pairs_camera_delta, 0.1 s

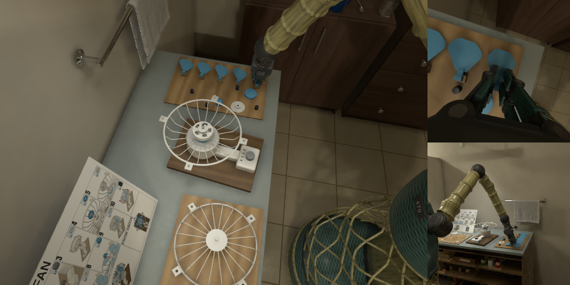R 187 -273 1193, 3 19 98, 98 18 -6, 13. Base. Camera 939, 4 -50 -86

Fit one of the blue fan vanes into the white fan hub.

position x=+2 y=-13 z=-20 rotation rx=+0.0 ry=-0.1 rz=+0.0 grip=-13 | base forward=+0 left=+0 turn_left=+0.0
